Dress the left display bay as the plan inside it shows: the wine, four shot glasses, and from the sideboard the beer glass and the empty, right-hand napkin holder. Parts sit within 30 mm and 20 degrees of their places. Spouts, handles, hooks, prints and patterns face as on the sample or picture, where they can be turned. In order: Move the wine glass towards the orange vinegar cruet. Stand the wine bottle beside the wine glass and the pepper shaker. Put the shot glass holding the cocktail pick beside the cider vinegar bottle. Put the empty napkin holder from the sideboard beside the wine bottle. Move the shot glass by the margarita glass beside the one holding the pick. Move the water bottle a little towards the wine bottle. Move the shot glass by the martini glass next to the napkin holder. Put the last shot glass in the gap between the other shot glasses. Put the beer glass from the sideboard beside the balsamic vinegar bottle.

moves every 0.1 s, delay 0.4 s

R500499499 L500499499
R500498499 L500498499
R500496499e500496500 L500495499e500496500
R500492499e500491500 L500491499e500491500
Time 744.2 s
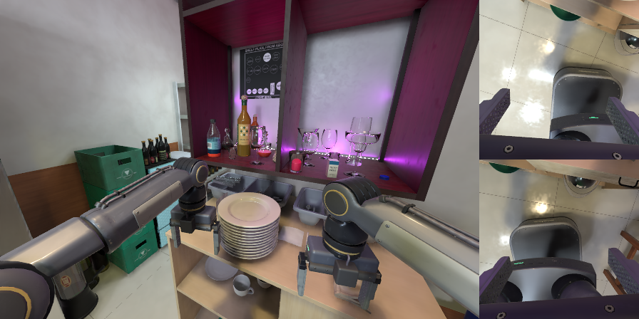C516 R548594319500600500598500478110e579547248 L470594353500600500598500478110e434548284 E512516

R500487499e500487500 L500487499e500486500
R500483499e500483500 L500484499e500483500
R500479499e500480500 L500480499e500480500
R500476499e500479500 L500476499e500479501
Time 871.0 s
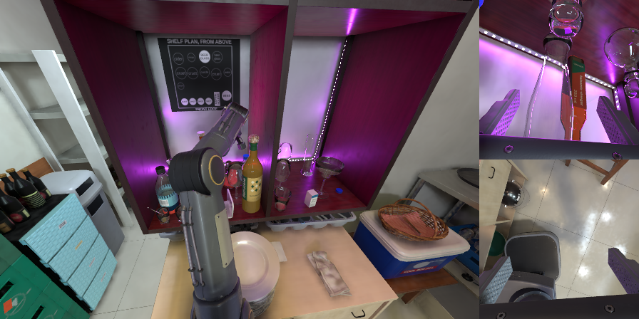C530 R612587222515599509553500415110e548546165 L480585422469580551416502445088e478547320 E558530

L493489461
L495491465500500499500
L496492464
L499489458500499501500e500500462
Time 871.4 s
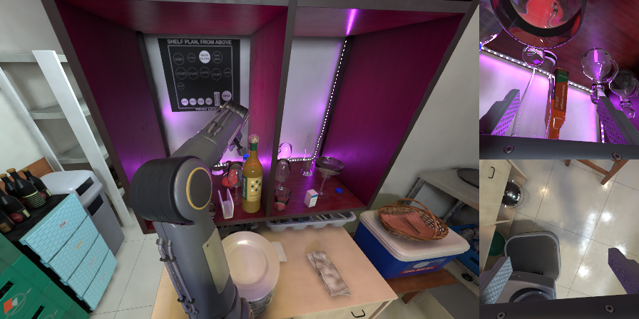C530 R612587222515598509553500415110e548546165 L479580405473581552415505447088e475541299 E558530

L502487453500498502500e501501461
L507486450500497503500e500503461
L512484450499497503500e500505464
L516482452499497503500
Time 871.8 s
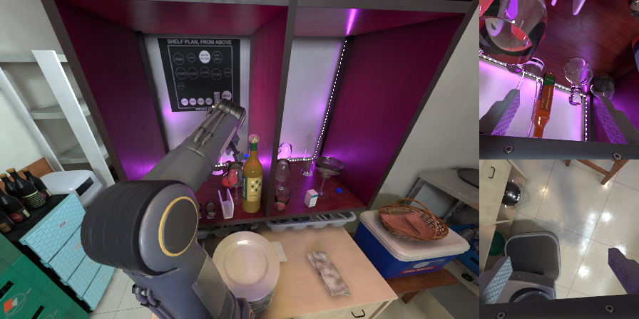C530 R612587222515598509553500415110e548546165 L478576388473581552415506447088e474540283 E558530

L519481456499497503500
L517483463499497502500
L514486471499498501500
L507492485
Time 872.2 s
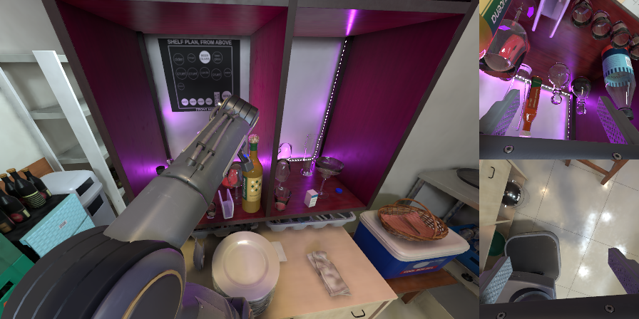C530 R612587223515598509553500415110e548546165 L483568365466579551418501443088e474542267 E558530

hold
hold
hold
hold
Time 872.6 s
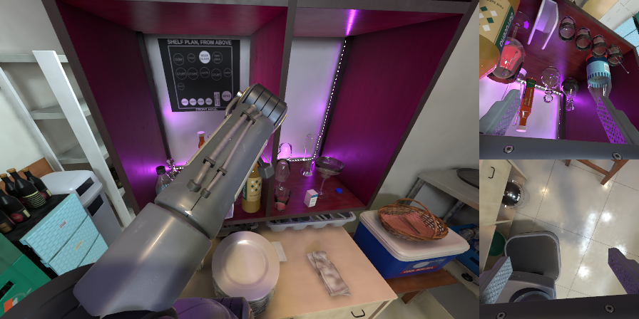C530 R612587223515598509553500415110e548546165 L488564355464579550419500441088e474544262 E558530

hold
L500500501
L500501502
hold
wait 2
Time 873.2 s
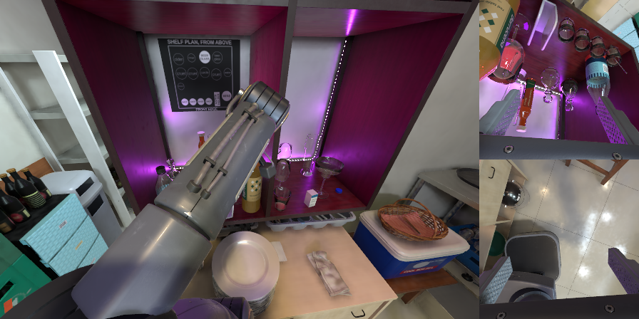C530 R612587223515598509553500415110e548546165 L488564355464579549419500441088e474543262 E558530

hold
hold
hold
hold
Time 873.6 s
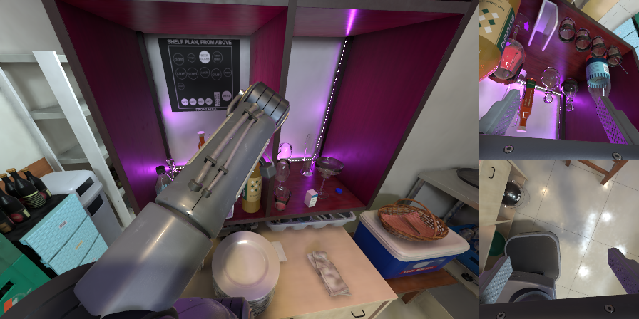C530 R612587223515598509553500415110e548546165 L488564355464579549419500441088e474543262 E558530

hold
hold
hold
hold
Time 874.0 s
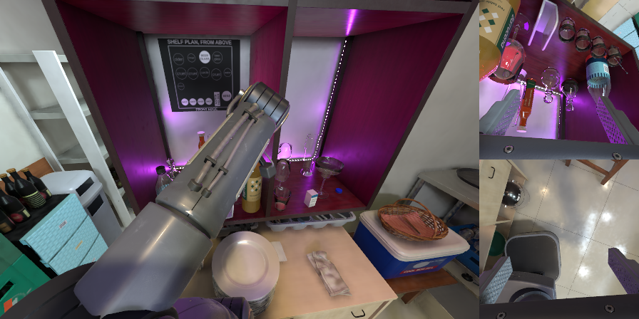C530 R612587223515598509553500415110e548546165 L488564355464579549419500441088e474543262 E558530

hold
hold
hold
hold
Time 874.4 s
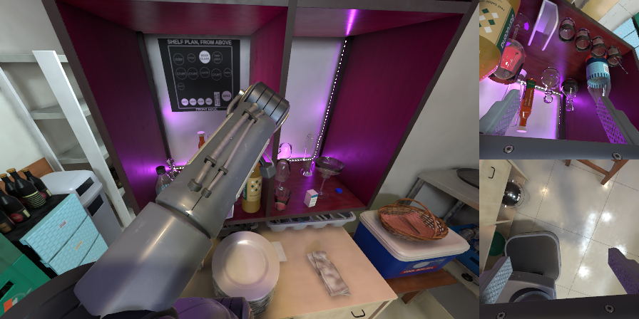C530 R612587223515598509553500415110e548546165 L488564355464579549419500441088e474543262 E558530

done
